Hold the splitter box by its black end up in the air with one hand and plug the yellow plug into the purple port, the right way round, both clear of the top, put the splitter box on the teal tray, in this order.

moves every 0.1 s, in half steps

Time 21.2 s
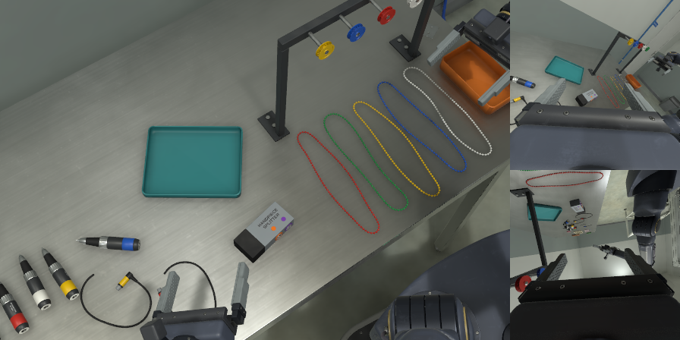C563 R584733417429537440562492422110e662677392 L477733331514529595592461498110e541687265

R503500499500500500470 L503498499
R493502493508494505500
R480508483520486510500
R463512472533476516500
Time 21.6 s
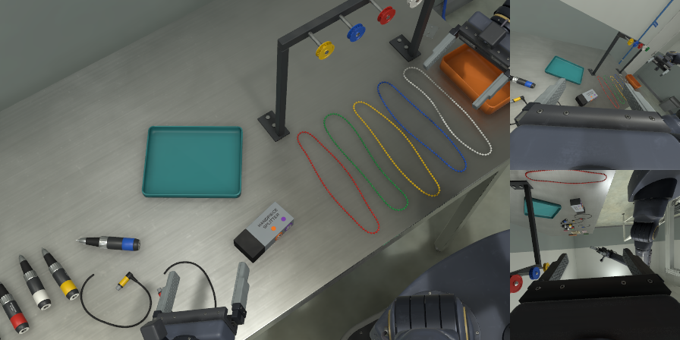C563 R581735415431539439567503426097e661677393 L477733331514529595592461498110e541687265

R450516463543470522500
R441520458548464528500
R440522457552460531500
R437522457552458531500
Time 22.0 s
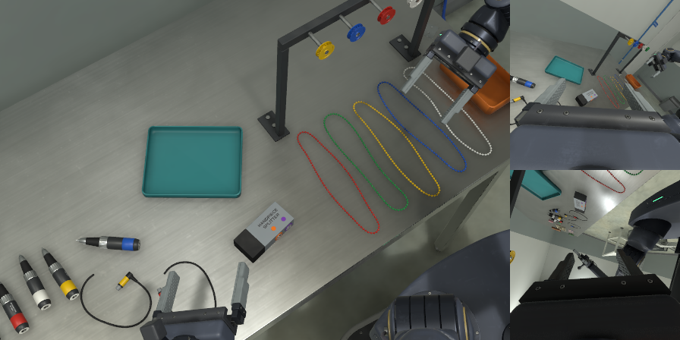C563 R568739406439548437580540455080e656678394 L477733331514529595592461498110e541687265

R434522455553456532500
R432522454551456532500
R432522454551456532500
R431524456548454533500
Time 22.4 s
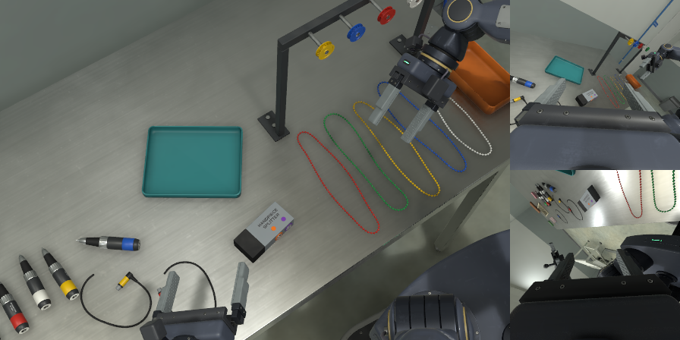C563 R553744397448559438574568502080e647679396 L477733331514529595592461498110e541687265

R430524458548452533500
R430524458547454530500
R426524456547452530500
R427526458546450529500
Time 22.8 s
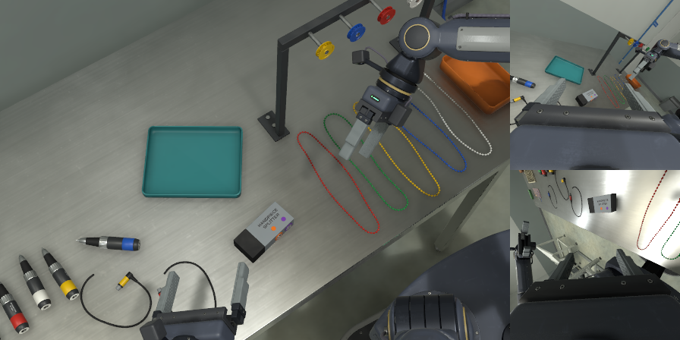C563 R537750388456569442548572550080e635682397 L477733331514529595592461499110e541687265

R425526457546448529500
R425526457544450528500
R423530458545448526500
R421532457544446523500e414530471
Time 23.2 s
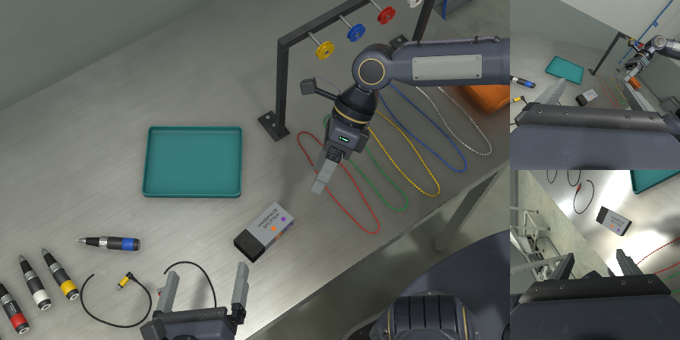C563 R520756379463579451508556583080e619687396 L477733331514529595592461499110e541687266

R420534458543446522500e414536464
R421538459541446521500
R421542459540444519500
R423548461541444517500
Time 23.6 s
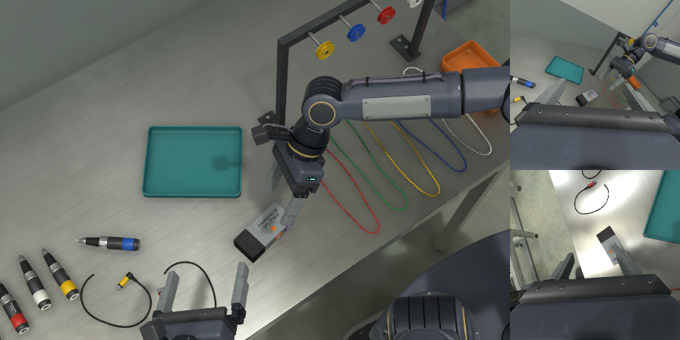C563 R505764371468586460470531590080e600697388 L477733331514529595592461499110e541687266

R423558461541442514500
R440566471537448509500
R466574486529458507500
R486570496520470506500
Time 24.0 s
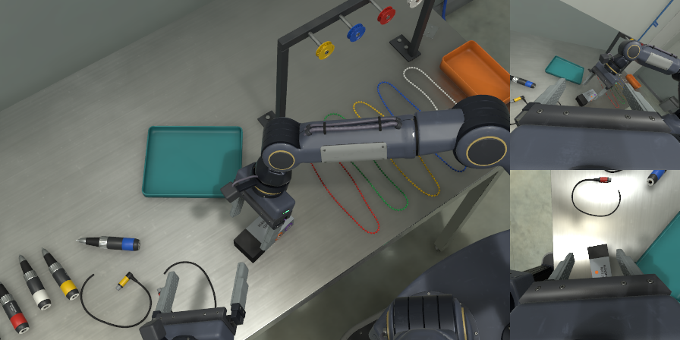C563 R491778365475593473436505577080e584711379 L476733331514529595592461499110e541687266

R496558500512482503500
R500536500
R501522498502498501500
R503508499
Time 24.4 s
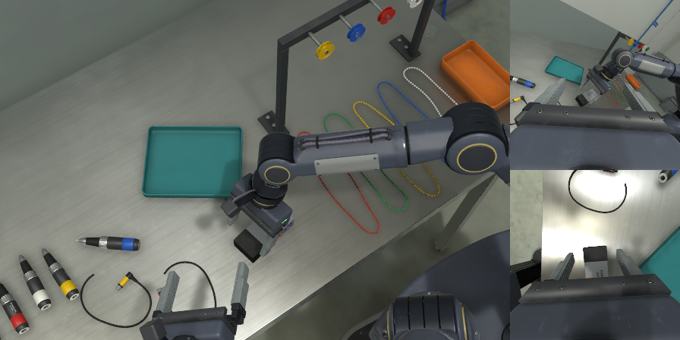C563 R490787365476594476429500571080e582715378 L477733331514529595592461498110e541687266

hold
hold
R503498499
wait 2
R506496499
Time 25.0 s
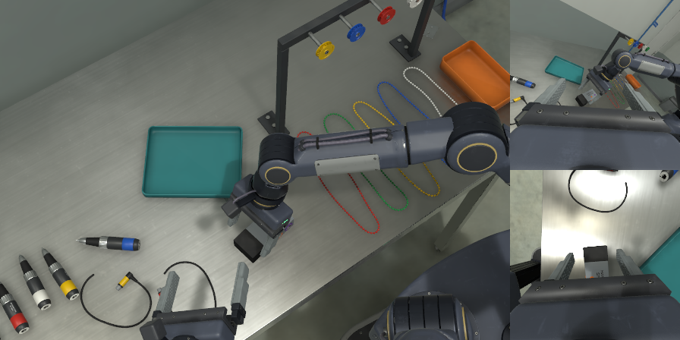C563 R491788365476594476430500571080e582715378 L476733331514529595592461498110e541687266

hold
hold
hold
R503520499
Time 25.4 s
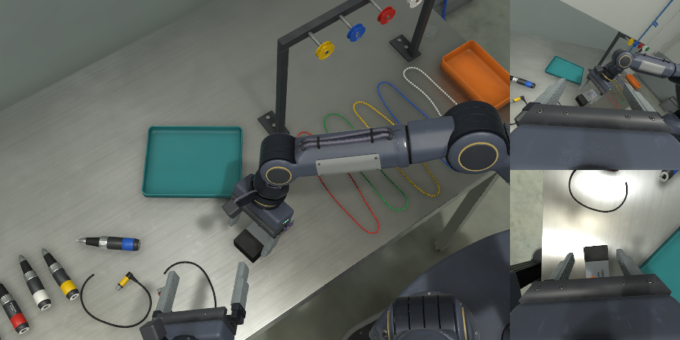C563 R491788365476594476430500571080e582715378 L477733331514529595592461498110e541687266

R503540499
R503548499
R501542498
R501534498
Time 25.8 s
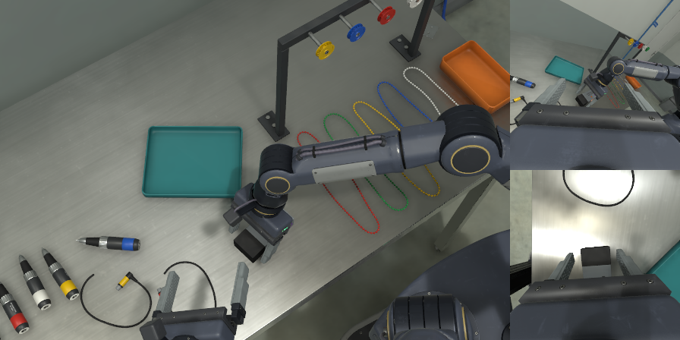C563 R491798364476594476430500571080e580718379 L476733331514529595592461498110e541687266

R503528499
R503516499
R501510498
hold
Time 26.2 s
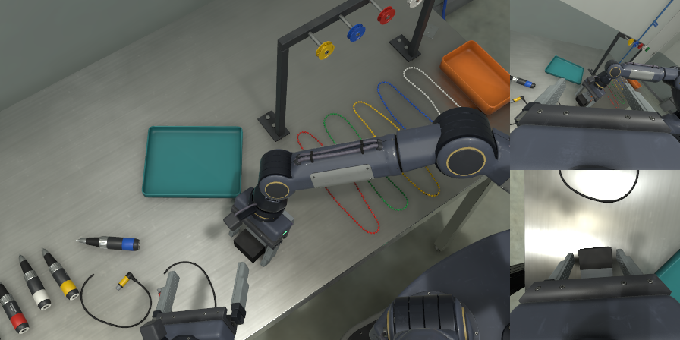C563 R491801364476594476430500571080e579721379 L477733331514529595592461498110e541687266

R503500499
hold
hold
R503498499500500500460
R503498499500500500460
R503498499500500500460
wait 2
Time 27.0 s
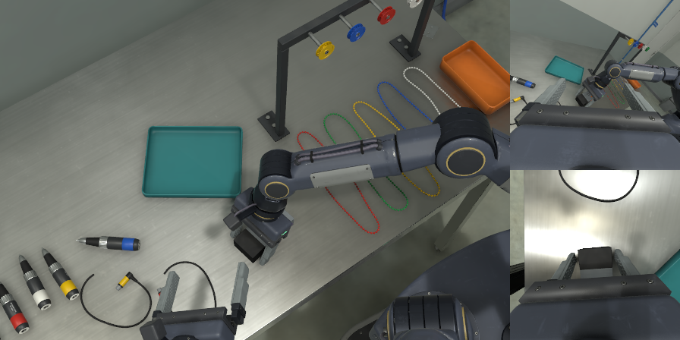C563 R491801365476594476430500571066e579721379 L477733331514529595592461498110e541687266

R503498499500500500460
R503498499500500500460
R503498499500500500490
R503496499500502500490
R503486499500512500490
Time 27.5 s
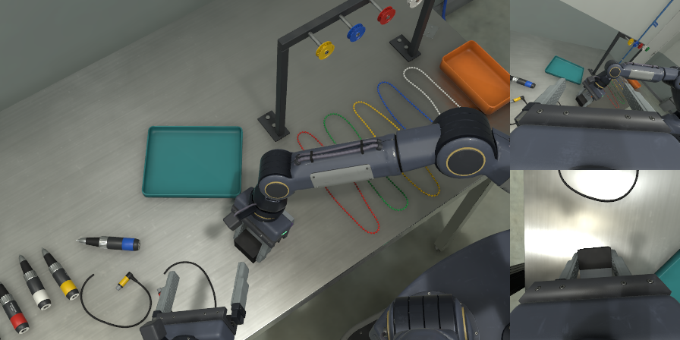C563 R491801365476594476431500572054e579721379 L476733331514529595592461498110e541687266

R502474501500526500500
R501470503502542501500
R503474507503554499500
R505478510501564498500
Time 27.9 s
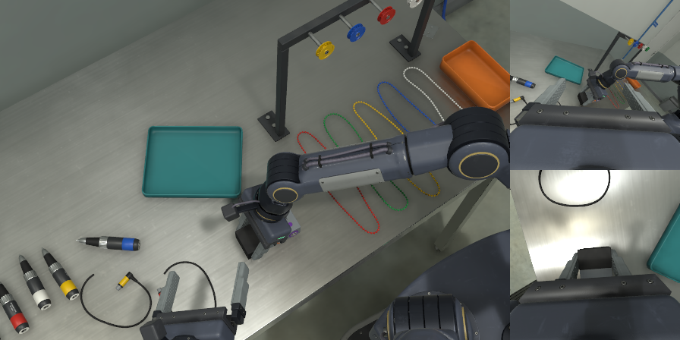C563 R491796366469594486458500591054e582714375 L477733331514529595592461498110e541687266

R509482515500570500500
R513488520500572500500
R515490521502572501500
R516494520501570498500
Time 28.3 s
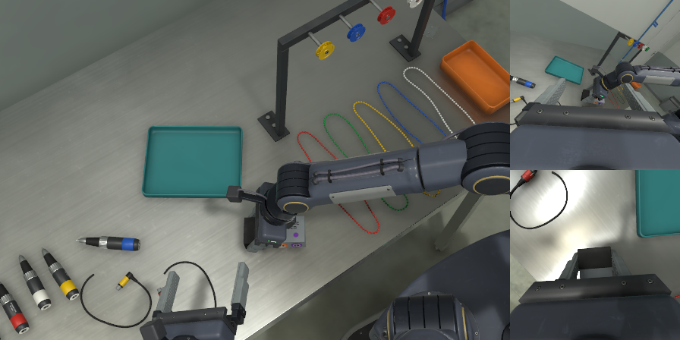C563 R493794370466594503510500600054e584707365 L477733331514529595592461498110e541687266

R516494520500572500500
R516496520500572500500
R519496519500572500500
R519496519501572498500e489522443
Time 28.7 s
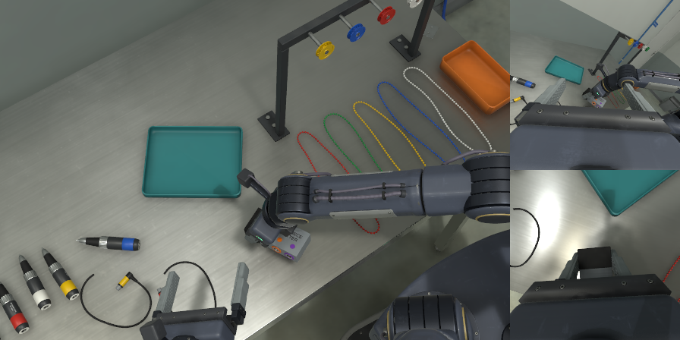C563 R496794374473594520559500581054e584707353 L477733331514529595592461498110e541687266

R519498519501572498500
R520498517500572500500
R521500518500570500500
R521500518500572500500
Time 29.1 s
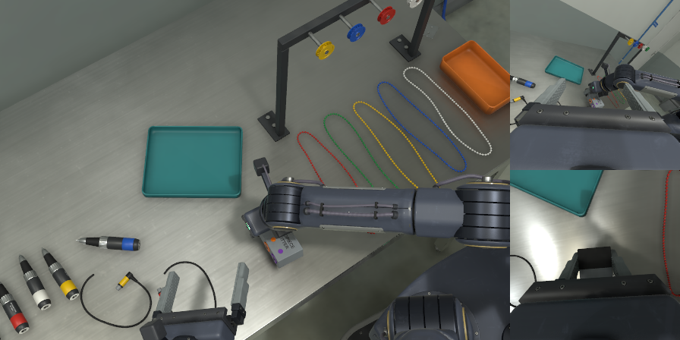C563 R500794378487594531592500540054e581713345 L477733331514529595592461498110e541687266

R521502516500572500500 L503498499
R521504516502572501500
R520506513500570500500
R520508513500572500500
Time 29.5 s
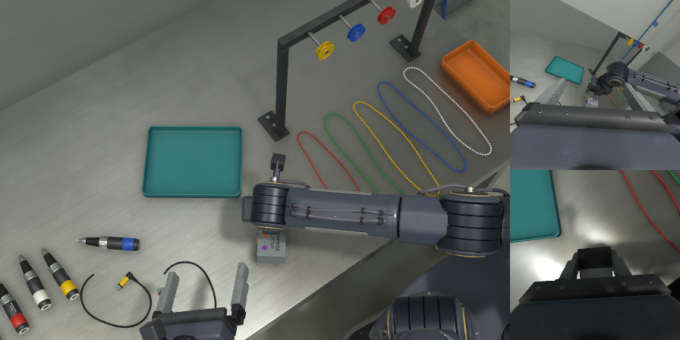C563 R503795381502594534600500494054e577722345 L476733331514529595592461498110e541687266

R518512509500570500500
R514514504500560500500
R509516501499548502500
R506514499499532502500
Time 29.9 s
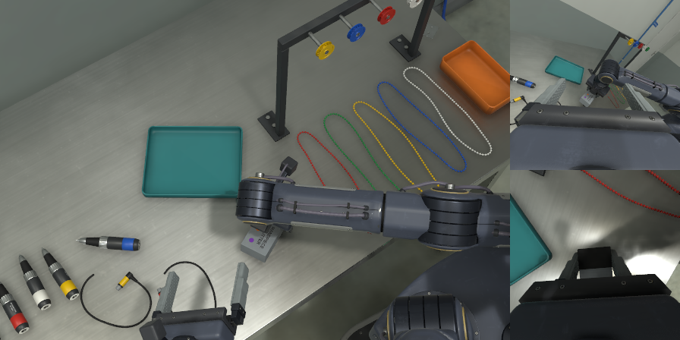C563 R505799382518594529586500449054e572733351 L476733331514529595592461498110e541687266

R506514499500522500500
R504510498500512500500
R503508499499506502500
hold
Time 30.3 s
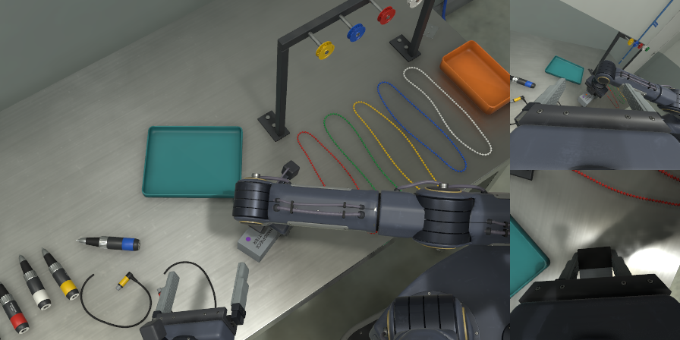C563 R506801382520594528581500442054e571737354 L477733331514529595592461498110e541687266

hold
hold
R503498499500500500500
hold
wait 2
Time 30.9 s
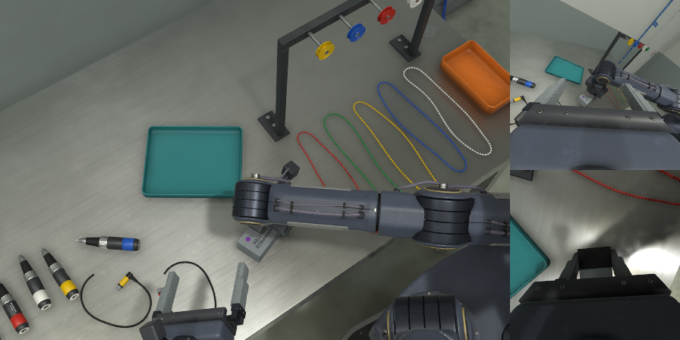C563 R506801382520594528581500442054e571737354 L476733331514529595592461498110e541687266

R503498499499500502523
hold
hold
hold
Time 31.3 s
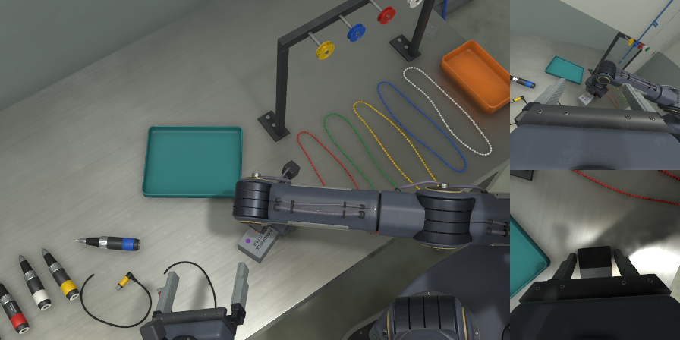C563 R505801382520594528581500442072e571737354 L476733331514529595592461498110e541687266

hold
hold
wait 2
R503500502493500503500
R504498500486500508500
